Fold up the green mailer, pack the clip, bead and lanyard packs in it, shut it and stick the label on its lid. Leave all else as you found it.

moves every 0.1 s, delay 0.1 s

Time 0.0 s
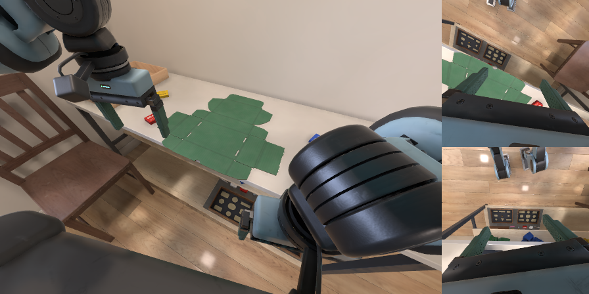C548 R523582266499600499403499523110e597548277 L453558318501600500403501522110e382518294

hold
B500501499
B501504498
B501509496
B502513493
B503517491
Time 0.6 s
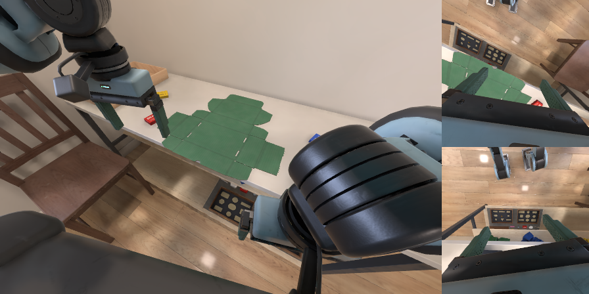C548 R522582266499600499403499523110e596548277 L453558318501600500403501522110e381518295

B503521489
B503525487
B504528485
B505531484
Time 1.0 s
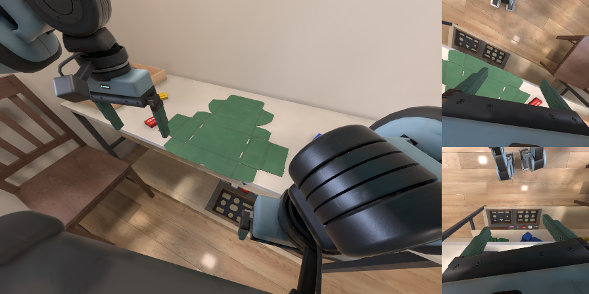C548 R523582266499600499403499523110e597548277 L453558318501600500403501522110e382518294

B505533483
B506535482
B506536481
B506537480
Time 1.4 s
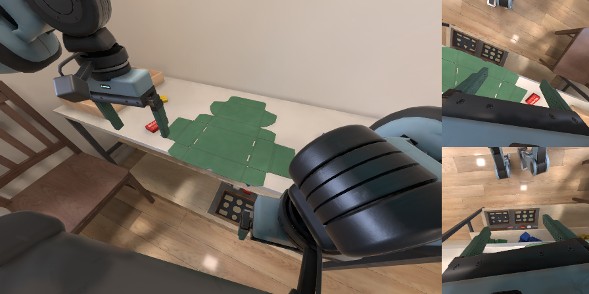C548 R523582266499600499403499523110e597548277 L453558318501600500403501523110e382518294

B506538480
B506538480
B505537481
B505536482
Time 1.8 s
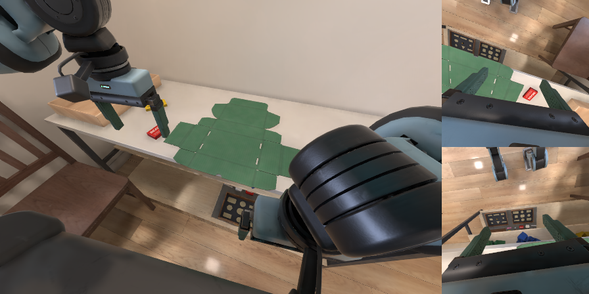C548 R523582266499600499403499523110e597548277 L453558318501600500403501523110e382518294

B505535482
B505532483
B505530484
B505527486
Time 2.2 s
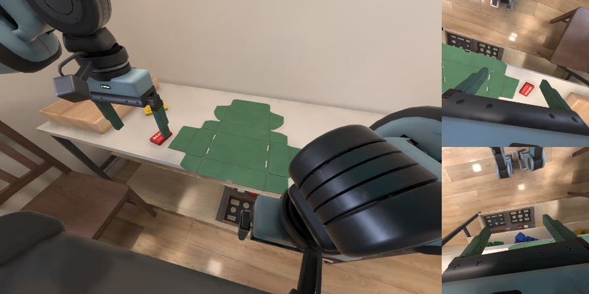C548 R523582266499600499403500523110e597548277 L453558318501600500403501523110e382518294

B504524487
B503520489
B502516491
B501512494
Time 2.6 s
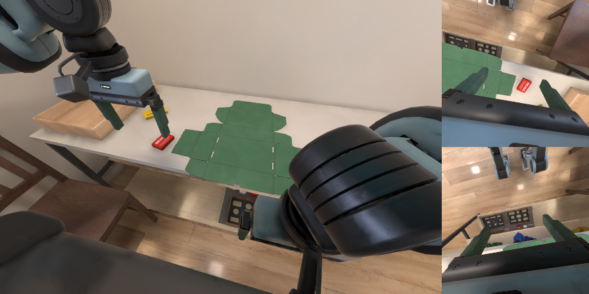C548 R523582266499600499403500523110e597547277 L453558318501600500403501523110e382518294

B501508496
hold
hold
hold
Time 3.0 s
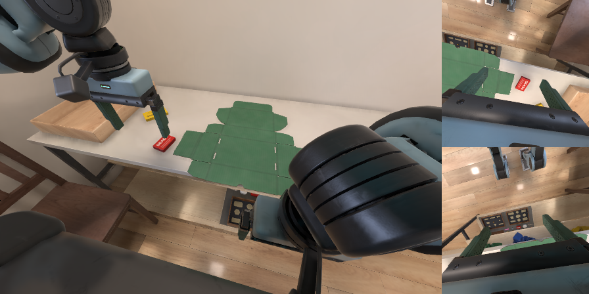C548 R523582266499600499403500523110e597548277 L453558318501600500403501523110e382518294

hold
hold
R509503524501500500500e516484491 L515514503500517500500
R519507548502500500500e529477483 L530527505501534501500
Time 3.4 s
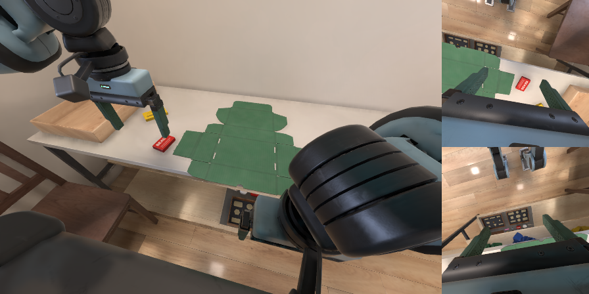C548 R523582267499600499402500522110e600545276 L454559318501600500403501525110e384519296

R525508559e526489483 L537533506501540501500
R524508559502500501500e516502488 L536532506501540501500
R522508558503500500500e509506493 L534532506501540501500
R523508559503500500500e505505496 L535532505501540500500
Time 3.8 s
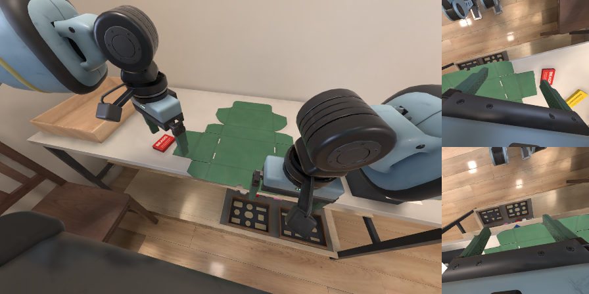C548 R532585289499600502403499523110e607543271 L467571320500600501429499570110e393522303

R524508559503500500500e501503499 L536532505501540500500
R524509559503500500500e499504501 L536532506501540501500
R522509559503500500500e492503506 L535532506501540501500
R522508559503500500500e489502508 L533532505501538500500
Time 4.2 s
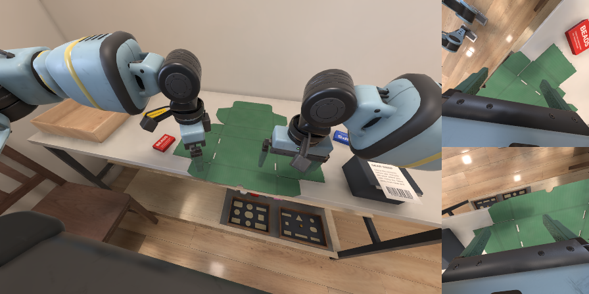C548 R542588314499600505403498523110e608544270 L483585322500600502481498598110e407528311

R522508559503500500500e485503510 L523533504501527500500
R522509558503500500500e482501512 L511531502501513500500
R522509559504499500500e477503514 L504519501500505500500
R521510556e472506515
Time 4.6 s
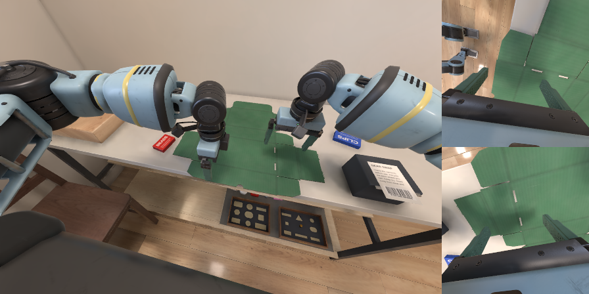C548 R553593342499600509403497523110e599545276 L493600324500600503522497598110e418536315

R514518539502500500500 L500499500
R507525521
R502518509502500500500
hold
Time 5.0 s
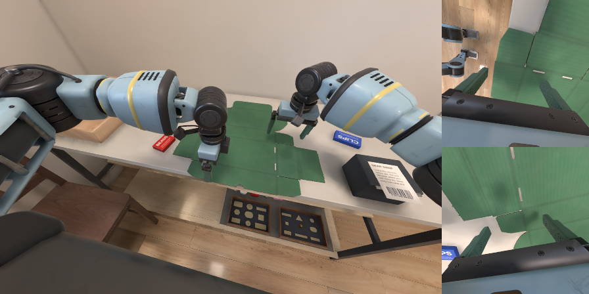C548 R559600357499599511403497522110e591549280 L493600324500600503522497597110e418536315

hold
R500500500
R500502501 L500502500
R500512504 L499511501
